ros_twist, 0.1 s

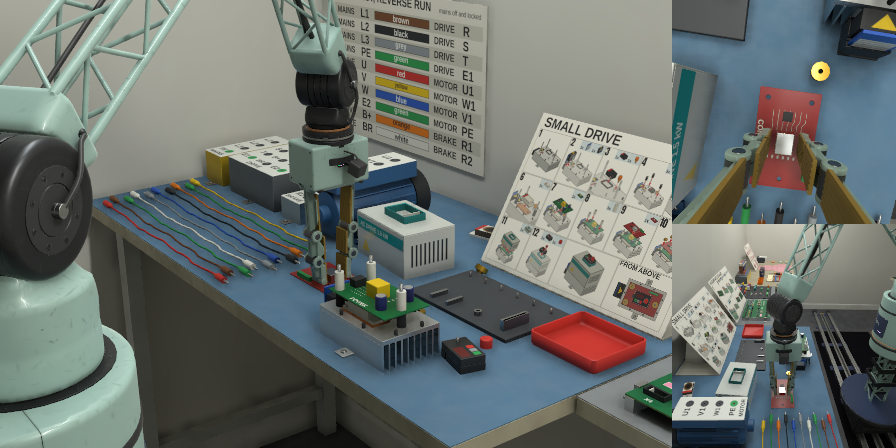R 728 450 28, 0 0 -100, -100 0 0, 40. Base. Camera -235 -977 734, 53 78 -34, 82 -57 -3

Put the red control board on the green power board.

twist: {linear: {x: 0.000, y: 0.000, z: 0.000}, angular: {x: 0.00, y: 0.00, z: 0.00}}
gripper: {position: 0.017}
cmd_vel: {linear: {x: 0.000, y: 0.000}, angular: {z: 0.00}}
